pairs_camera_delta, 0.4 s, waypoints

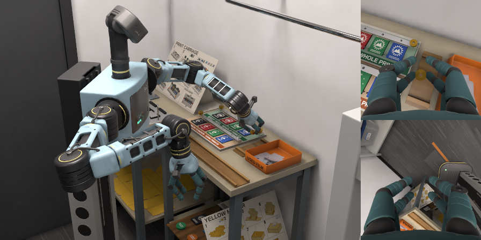R 28 220 1432, 19 90 39, -95 7 29, 30, tips 19 -23 131, 19 23 131, -19 23 131, -19 -23 131. L 322 33 2060, 42 49 76, 76 26 -59, 16, tips 19 17 131, 19 -16 131, -19 -18 132, -19 18 131. Base. Camera 1018, -2 -90 -44

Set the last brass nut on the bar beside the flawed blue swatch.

R: position x=+0 y=+0 z=+0 grip=+1 thumb thumb_x=+0 thumb_y=+0 thumb_z=+0 index index_x=+0 index_y=+1 index_z=+1 middle middle_x=+0 middle_y=+0 middle_z=+0 ring ring_x=+0 ring_y=-1 ring_z=-1 | L: position x=-59 y=+4 z=+34 rotation rx=+0.0 ry=-5.8 rz=-2.2 grip=+1 thumb thumb_x=+0 thumb_y=+0 thumb_z=-1 index index_x=+0 index_y=+0 index_z=+0 middle middle_x=+0 middle_y=+10 middle_z=-4 ring ring_x=+0 ring_y=-10 ring_z=-3 | base forward=+0 left=+0 turn_left=+0.0
